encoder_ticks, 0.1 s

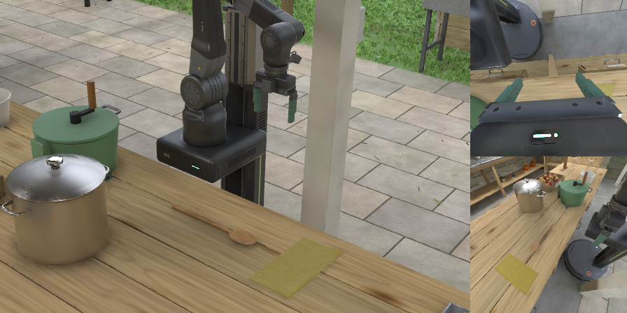R joints -88 9 102 0 69 88, 135 333 1059, 0 0 -100, 0 100 0, 110. Torso joints 444. Camera 1666 1400 1883, -70 -55 -46, -63 78 2
1044,2146,3210,2048,2836,3052,110,444

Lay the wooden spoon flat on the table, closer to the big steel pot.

1044,2147,3210,2048,2836,3052,110,444
